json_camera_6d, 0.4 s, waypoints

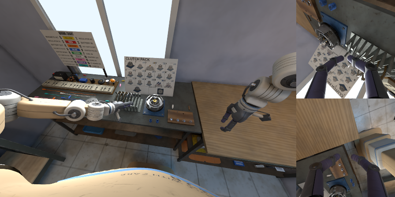R 367 125 482, 0 65 76, -51 65 -56, 27, tips 0 -22 146, 0 22 146. L -120 41 650, 50 -7 86, -78 40 48, 8, tips 0 12 146, 0 -12 146. Base. Head 8 49. Camera 1440, 0 -65 -76
{"right": {"position": [0.367, 0.125, 0.482], "rotation": [0.861, 0.387, -0.329, -0.508, 0.654, -0.561], "gripper": 0.027, "thumb": [0.000, -0.022, 0.146], "index": [0.000, 0.022, 0.146]}, "left": {"position": [-0.120, 0.041, 0.650], "rotation": [0.380, 0.914, -0.144, -0.780, 0.401, 0.481], "gripper": 0.008, "thumb": [0.000, 0.012, 0.146], "index": [0.000, -0.012, 0.146]}, "base": [0.000, 0.000, 0.000], "head": [0.138, 0.859]}

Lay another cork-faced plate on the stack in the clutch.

{"right": {"position": [0.368, 0.125, 0.483], "rotation": [0.861, 0.388, -0.329, -0.508, 0.654, -0.561], "gripper": 0.028, "thumb": [0.000, -0.021, 0.145], "index": [0.000, 0.022, 0.146]}, "left": {"position": [-0.203, -0.002, 0.671], "rotation": [-0.004, 0.988, -0.153, -0.983, 0.024, 0.183], "gripper": 0.008, "thumb": [0.000, 0.012, 0.146], "index": [0.000, -0.011, 0.146]}, "base": [0.000, 0.000, 0.000], "head": [0.135, 0.860]}
